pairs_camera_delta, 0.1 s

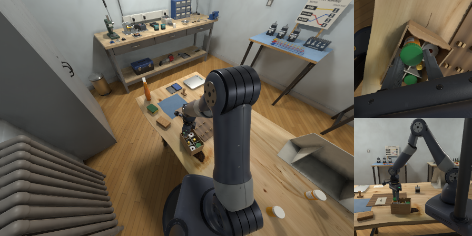R 66 93 781, 0 61 80, 30 -76 58, 36. Base. Camera 810, 0 -61 -79

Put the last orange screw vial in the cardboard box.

position x=+0 y=+9 z=+12 rotation rx=+0.1 ry=-0.1 rz=+0.0 grip=-36 | base forward=+0 left=+0 turn_left=+0.0
